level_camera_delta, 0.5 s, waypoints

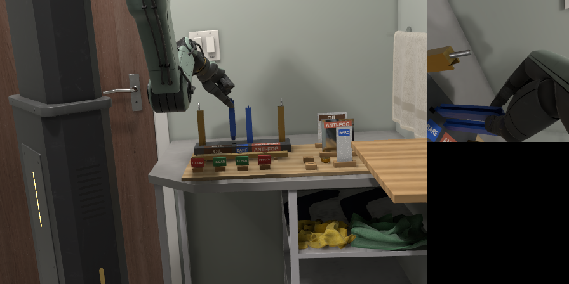R 39 259 1703, 61 79 -3, 11 -4 99, 3, tips 19 38 148, 22 67 150, 8 54 76, -13 51 68. Base. Camera 444, -2 23 97, 100 7 0

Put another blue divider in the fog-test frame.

R500504500500500500497t503518494i503484494m500499500r500499500 B500500500
